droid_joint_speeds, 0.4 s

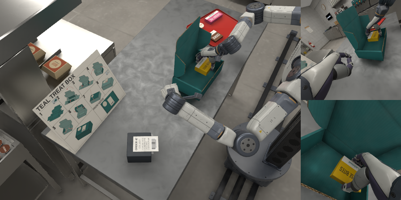R joints 71 7 -87 99 35 -95 91, 510 85 919, 0 0 -100, 100 -5 0, 70, tips 16 1 125, 20 87 125, 3 86 125, -13 86 122, -28 85 109. L joints 25 58 1 84 98 -88 -44, 516 431 997, -1 -24 -97, -66 73 -17, 0, tips 33 -78 94, 29 -110 121, 6 -40 64, -10 -37 59, -22 -38 54. Torso joints 709. Base. Camera 226 1114 2010, 31 -49 -81, -85 -53 0

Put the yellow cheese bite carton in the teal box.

[-0.14, -0.01, -0.16, -0.14, -0.16, 0.20, 0.07, 0.43, -0.004, 0.000, -0.002, 0.003, 0.000, 0.000, 0.000, 0.000, 0.000, 0.000, 0.000, 0.000, 0.000, 0.000, 0.000, 0.00, 0.00, 0.00, 0.00, 0.00, 0.00, 0.00, 1.00, 0.000, 0.000, 0.000, 0.000, 0.000, 0.000, 0.000, 0.000, 0.000, 0.000, 0.000, 0.000, 0.000, 0.000, 0.000, 0.000, 0.000, 0.000, 0.000]
